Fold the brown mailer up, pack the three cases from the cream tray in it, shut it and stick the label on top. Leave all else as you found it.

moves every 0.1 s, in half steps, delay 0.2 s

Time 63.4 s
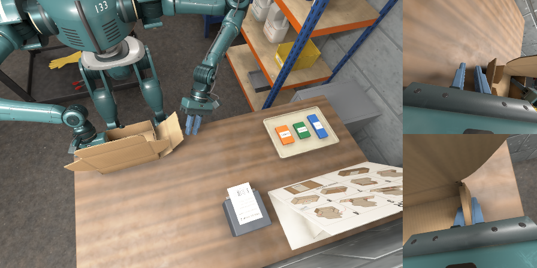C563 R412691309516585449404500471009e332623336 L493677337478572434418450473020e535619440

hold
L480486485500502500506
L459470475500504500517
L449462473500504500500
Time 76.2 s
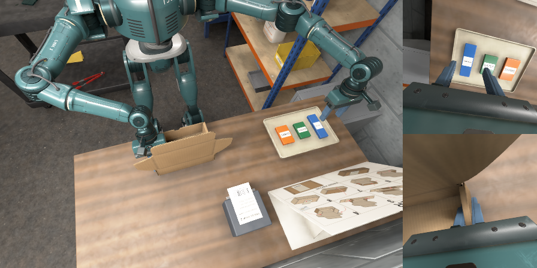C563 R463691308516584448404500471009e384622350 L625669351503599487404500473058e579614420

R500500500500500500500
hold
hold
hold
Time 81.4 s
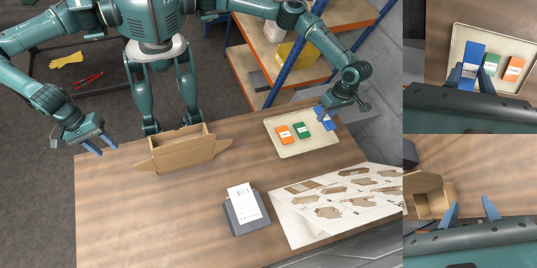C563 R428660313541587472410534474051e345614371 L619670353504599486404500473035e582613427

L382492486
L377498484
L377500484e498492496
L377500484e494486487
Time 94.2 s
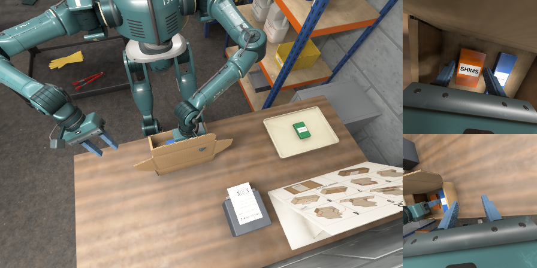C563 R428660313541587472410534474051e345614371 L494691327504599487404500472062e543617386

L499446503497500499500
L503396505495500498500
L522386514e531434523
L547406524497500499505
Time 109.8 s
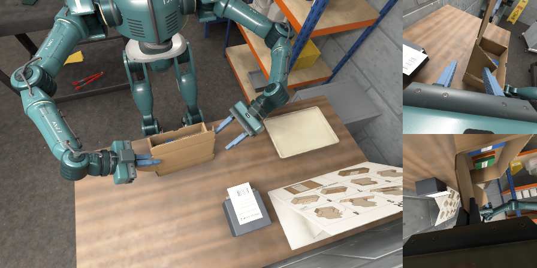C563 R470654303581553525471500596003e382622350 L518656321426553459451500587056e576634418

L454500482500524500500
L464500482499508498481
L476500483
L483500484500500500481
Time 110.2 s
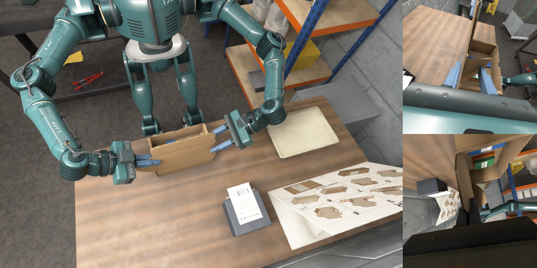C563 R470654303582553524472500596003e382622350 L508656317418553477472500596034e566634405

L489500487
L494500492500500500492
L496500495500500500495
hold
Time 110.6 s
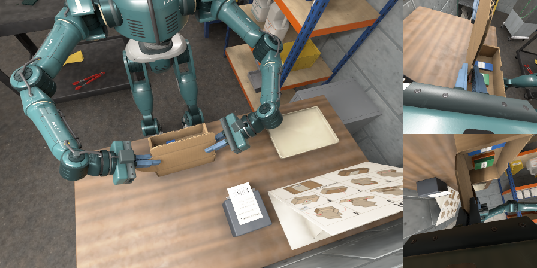C563 R470654303581553524472500596003e381622350 L506656314419553477472500596007e562633401

hold
hold
hold
hold
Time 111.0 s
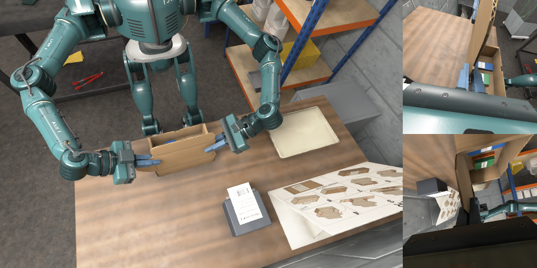C563 R470654303581553524472500596003e381622350 L506656314419554477473500596007e562633400

hold
hold
hold
hold
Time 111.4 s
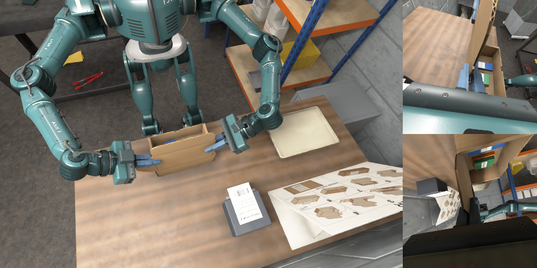C563 R470654303581553524472500596003e381622350 L506656314419554477473500596007e562633400

hold
hold
hold
hold
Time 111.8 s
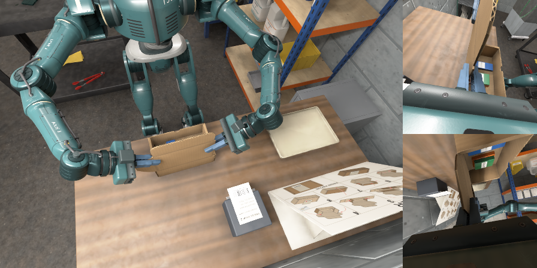C563 R470654303581553524472500596003e381622350 L506656314419554477473500596007e562633400

hold
hold
hold
hold
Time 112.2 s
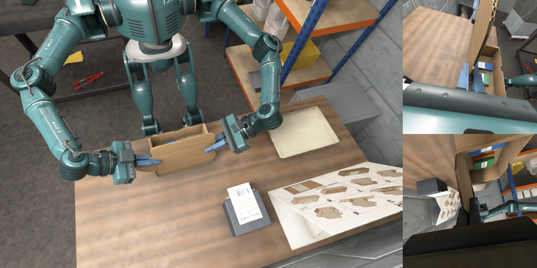C563 R470654303581553524472500596003e381622350 L506656314419554477473500596007e562633400

hold
hold
hold
hold
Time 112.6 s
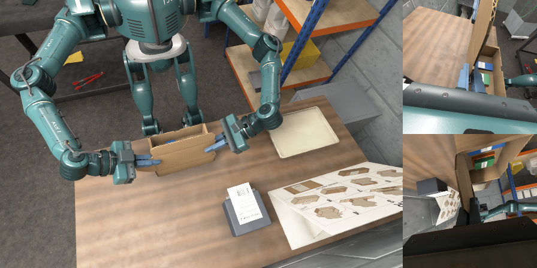C563 R470654303581553524472500596003e381622350 L506656314419554477473500596007e562633400

hold
hold
hold
hold
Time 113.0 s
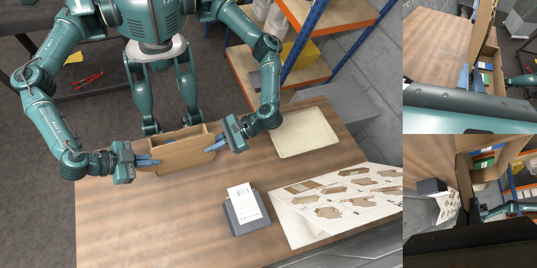C563 R470654303581553524472500596003e381622350 L506656314419554477473500596007e562633400

hold
hold
hold
hold
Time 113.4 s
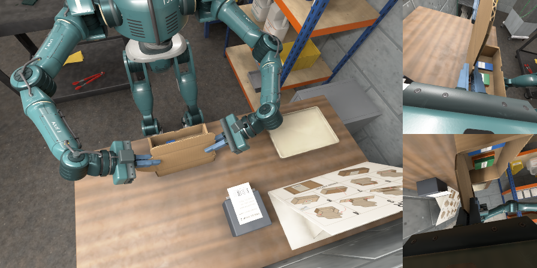C563 R470654303581553524472500596003e381622350 L506656314419554477473500596007e562633400

hold
hold
hold
hold
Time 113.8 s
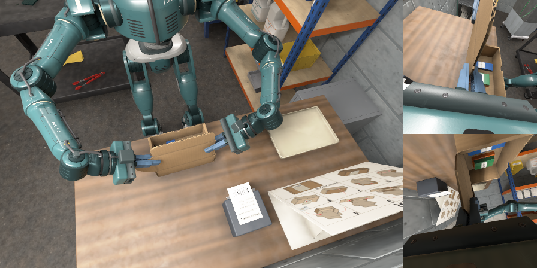C563 R470654303581553524472500596003e381622350 L506656314419554477473500596007e562633400

hold
hold
hold
hold
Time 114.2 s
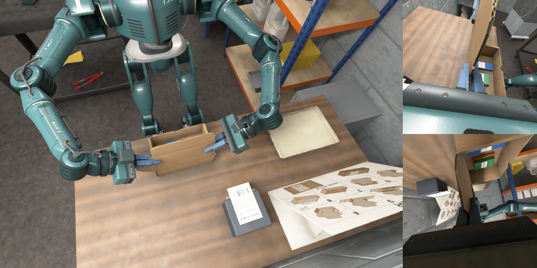C563 R470654303581553524472500596003e381622350 L506656314419554477473500596007e562633400

hold
hold
hold
hold
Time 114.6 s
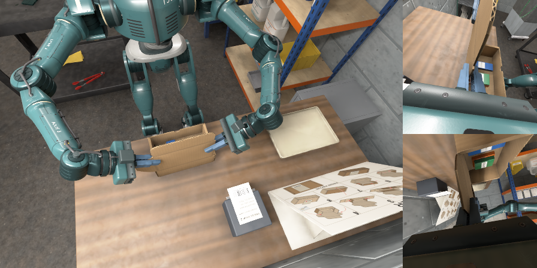C563 R470654303581553524472500596003e381622350 L506656314419554477473500596007e562633400

hold
hold
hold
hold
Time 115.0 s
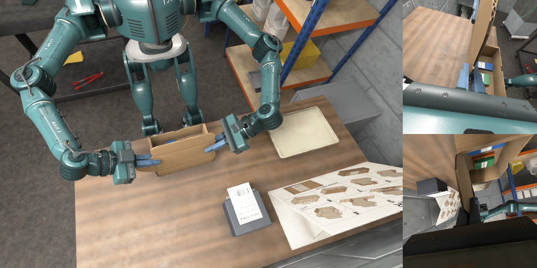C563 R470654303581553524472500596003e381622350 L506656314419554477473500596007e562633400

hold
hold
hold
hold
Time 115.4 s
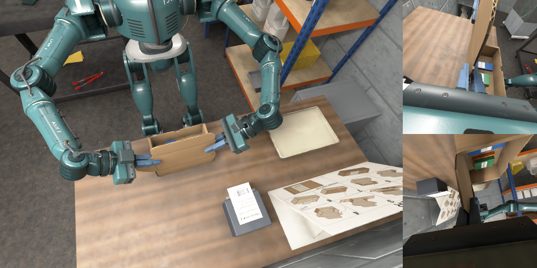C563 R470654303581553524472500596003e381622350 L506656314419554477473500596007e562633400

hold
R503500501500500500516
hold
hold
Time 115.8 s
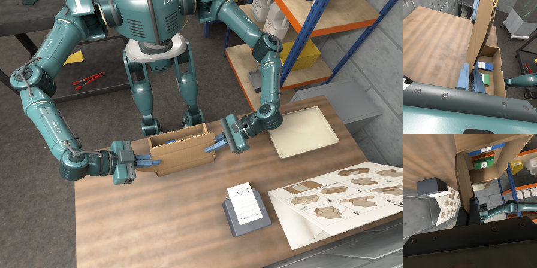C563 R470654303582553524472500596007e382622350 L506656314419554477473500596007e562633400

hold
R474500492
R433502481
R402502472e465496510
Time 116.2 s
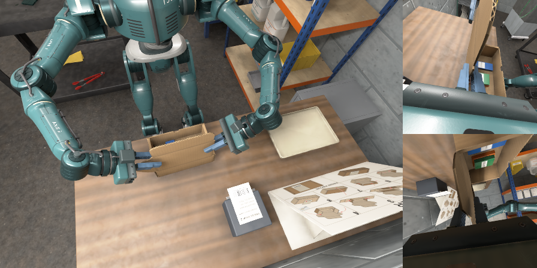C563 R470654303581553524472500596019e382622350 L505656314419553477473500596007e562633400

R392502470e469492509
R411502467500512500492
R443506465500534500500
R467506463500552500482
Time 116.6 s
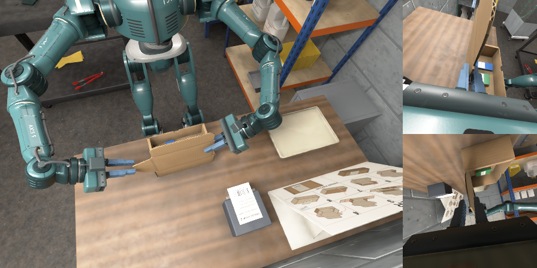C563 R448655296582553521476500597019e373622353 L505656314419553477473500596007e562634400

R483506466500560500500
R507506472500554500500
R534506483500536500500
R540506492500520500500
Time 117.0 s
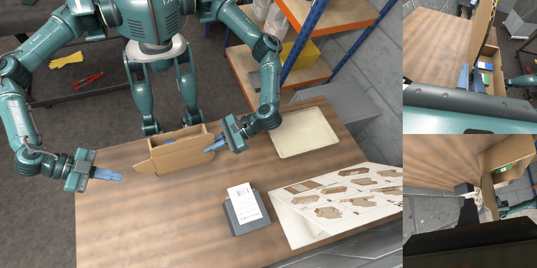C563 R444656289584553487515500599000e359621359 L505656314419553477473500596007e562634400

R523504498
hold
R500500500
hold
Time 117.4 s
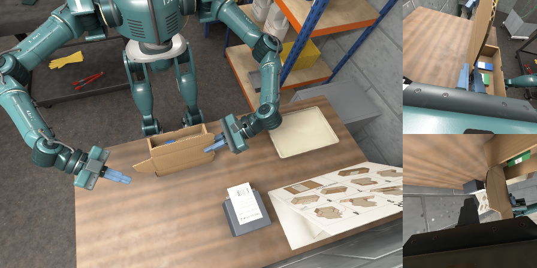C563 R449657288582553479524500597000e360620359 L505656314419553477473500596007e562633400

R510500511
R524500531
R526500545501498502510
R512502552501496502507
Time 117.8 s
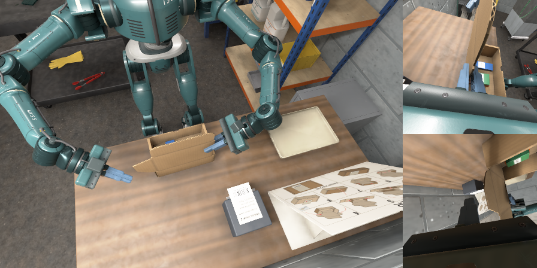C563 R451657290582553480524500597000e360620359 L505656314419553477473500596007e562633400

R503500547500492500515
R506500539502484499500
R510500526502482499525
R512500516500484500500
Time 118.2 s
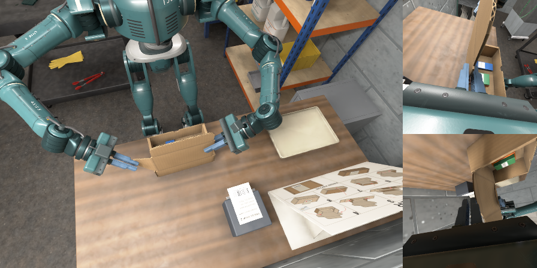C563 R453657300583553483520500598010e356619362 L505656314419553477473500596007e562634400

R516500510500484500521
R519500507500480500500
R525500506500474500517
R533500504499466498500
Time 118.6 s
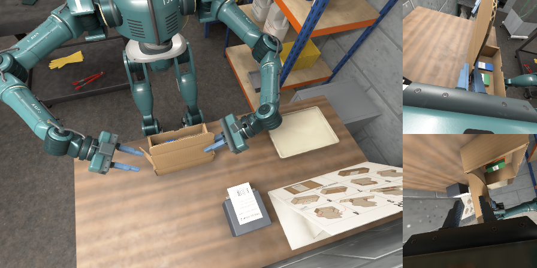C563 R456657303584553494507500600043e358621360 L505656314418553478474500597007e562633400

R544500508499460498500 L501500497498496501500
R552500511500460500496e585498464
R550500511500470500482e572498474
R543498506
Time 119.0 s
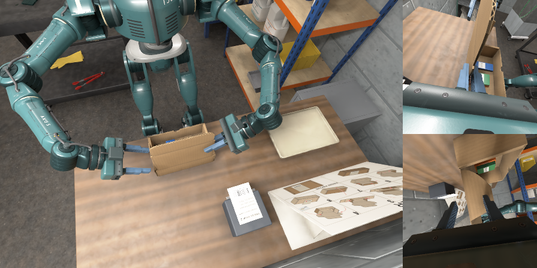C563 R463657304583553516481500598056e369623354 L505656314418553477473500596007e562634400

R531500500498498501477
R524498495
R517500494500502500481
R513500494
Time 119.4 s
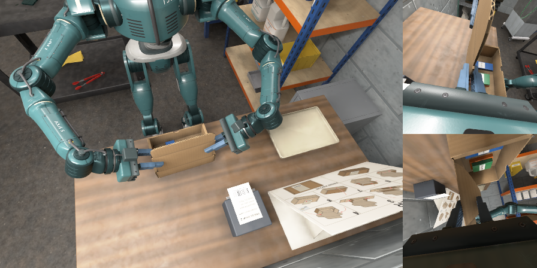C563 R472657305581553524471500596024e381623350 L505656314419553476472500596007e562634401

R507500497500500500484
R504500498
hold
hold
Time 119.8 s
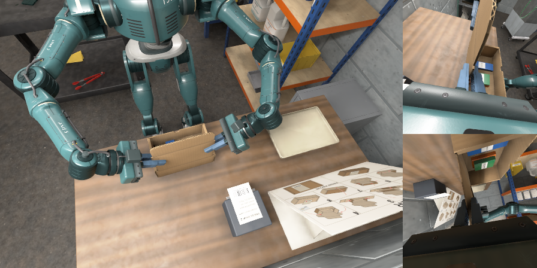C563 R473657304581553525471500596007e383623350 L505656314418553477473500596007e562634401

hold
hold
L499498503500498500507
L500496509500498500522
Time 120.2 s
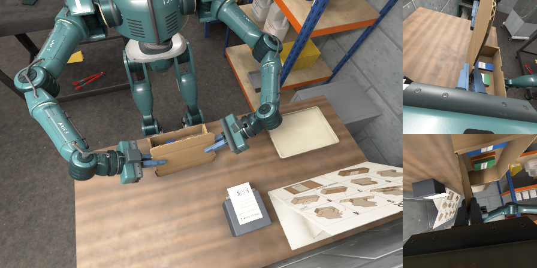C563 R473657304581553526470500595007e384623350 L505656314418553477473500596007e562634401

L499496512
L499496512500498500524
L501496511
L501498511500500500521
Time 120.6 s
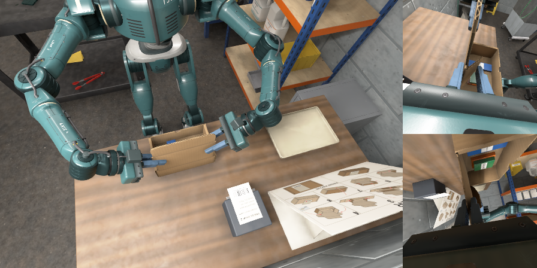C563 R474657304581553525471500596007e384623350 L505656316419553476472500596036e564634403

L501498511500500500500
L502496513500498500519
L509492514
L524486517
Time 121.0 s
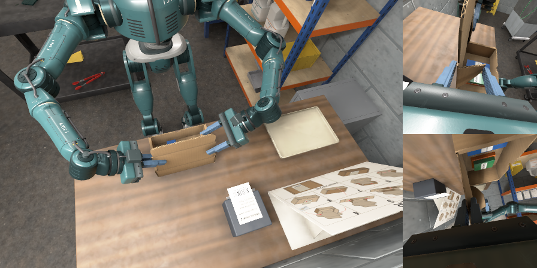C563 R474657304581553525471500596007e384623350 L505655318419553475471500596061e566634404

L559468525e529480528
R500500500497502499500 L585452534500498500486e541470543
R496502511482502495500 L564456536507480497500
R493506521464502491500 L522472536514462493476
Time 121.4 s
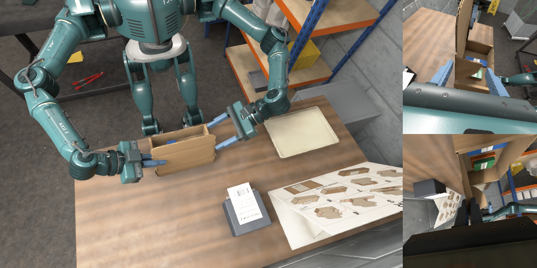C563 R474657304581553525471500596007e384623350 L514650323419553474470500595070e570632409

R489508528456502488500 L501478535518454491500
R489512528456500488500 L501478535518452491480
R491514527456500488500 L503478534518452491500
R491518527456500488500 L503478534518452491480
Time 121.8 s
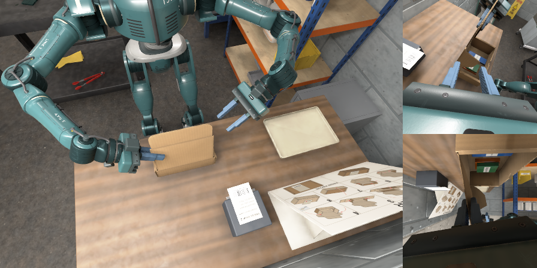C563 R472657310586551508473531591007e369625355 L520643332434562457441493580034e581623424

R492522524458500487500 L504480536518452491500
R491524522458498487500e460526528 L503480539519450493480
R490526520456500488500e465528528 L503480539521450492500
R491526518460500490500e474528524 L497482535520452490500
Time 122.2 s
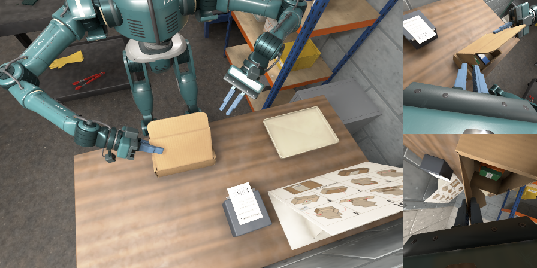C563 R471660316591542493478561576007e359630361 L520638340457572446416489552005e584615431

R494518512475500494500 L458492514520448490500
R496510502 L419502493522444491500e442444395
R497506499 L398508482522442490500e414436373
L397508485522442490500e390440373
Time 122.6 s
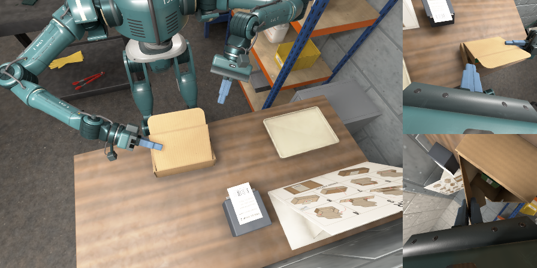C563 R470663318593535485481576562007e355634364 L512636343484583446402490515000e578606420

L400510486518448491500e383454390
L406512485514458493500e385466413
L421516485509474496500
L436518482504488498500
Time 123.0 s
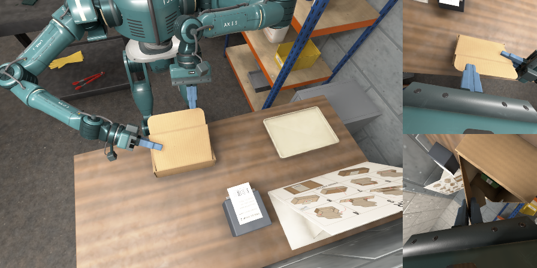C563 R470663318593535485481576562007e355634364 L491639340509590457403499476000e553595396

L442522481503496501500
L449520482
L468512489
hold
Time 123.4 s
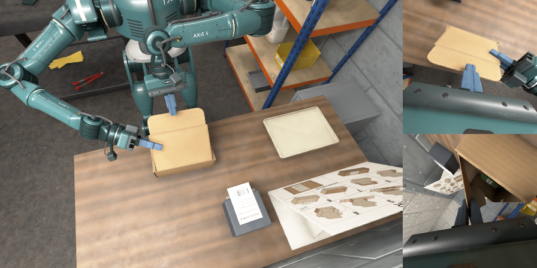C563 R470663318593535486481576562007e355634364 L479642337513591460405500470000e542595390

hold
hold
L506514504497508499500
L512528507495516498500
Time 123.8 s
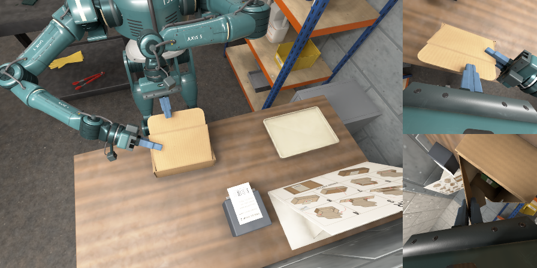C563 R470663318593535486481576562007e355634364 L477643336512591459404500470000e539596388

L509538514492512497500
L502544517490504498500
L495552513490500498500e503516496
L497556504490500498500e497516495
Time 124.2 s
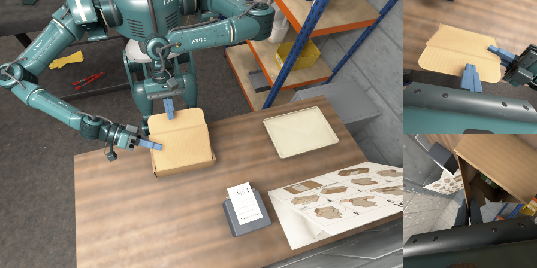C563 R469664319593535486481576562007e355634364 L478649338510588454402500478000e543599389

L502554490489500496500
L506552480489500496500
L509546467487500495500
L509538463485500496500
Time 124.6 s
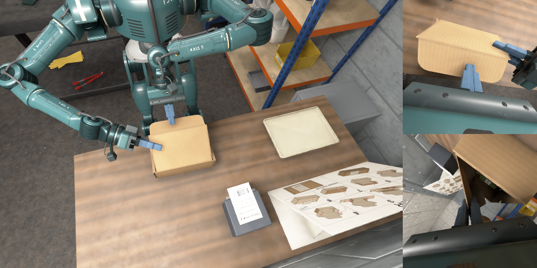C563 R469664318593535486481576562007e355634364 L478660337512583445402500478000e543604388

L507526472
hold
hold
hold
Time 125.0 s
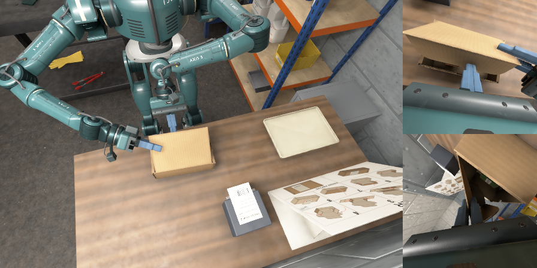C563 R469663317592535484482576563007e355634364 L479666332513579440402500478000e543607387

L503504488498504501500
R502502508500496500500 L505508482498510501500
R502510513490496498500 L505512487497508499500
R501516520479494497500 L505516496
